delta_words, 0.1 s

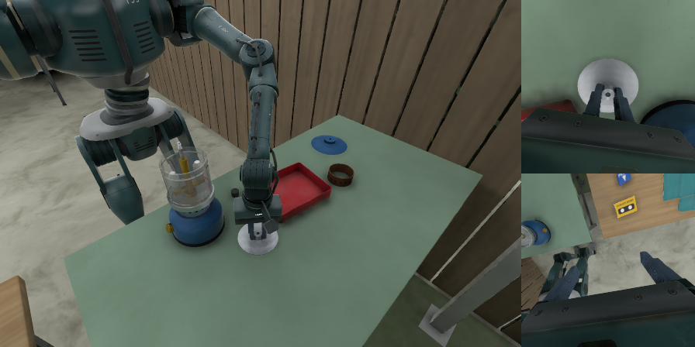R -552 116 230, 0 100 0, -76 0 -66, 110. L -6 553 406, 0 100 0, -99 0 -11, 21. Base. Camera 570, 0 65 76, 100 0 0

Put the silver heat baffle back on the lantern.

R right 0 L up 1 tipaway 0 close 5
